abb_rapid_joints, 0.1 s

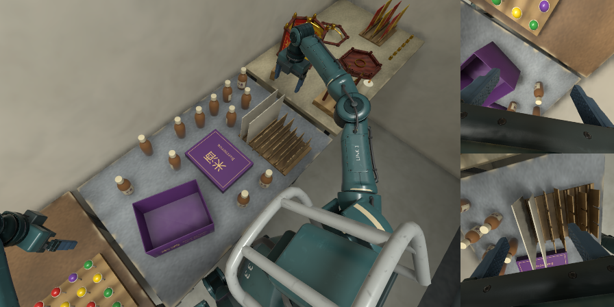R joints 110 37 -120 33 112 -95 -110, 586 -462 288, -1 -1 -100, -98 -21 1, 91. L joints 90 67 -64 83 92 -111 -41, 465 435 319, 6 -11 -99, 85 53 -1, 110. Torso joints 369. Base. Camera 130 135 1008, 38 -29 -88, -54 -84 4
T_ROB_R: MoveAbsJ [110.3,37.1,-119.7,32.7,112.2,-95.2,-109.9], vmax, fine, tool0;
T_ROB_R: g_MoveTo 91.2;
T_ROB_L: MoveAbsJ [90.5,67.2,-64.0,82.8,92.2,-111.1,-41.0], vmax, fine, tool0;
T_ROB_L: g_MoveTo 110.0;
Set_torso [368.8];
Set_base [0.0,0.0,0.0];

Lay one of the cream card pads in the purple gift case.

T_ROB_R: MoveAbsJ [107.3,38.8,-118.4,35.8,111.6,-91.2,-108.4], vmax, fine, tool0;
T_ROB_R: g_MoveTo 55.7;
Set_base [0.1,0.0,0.0];
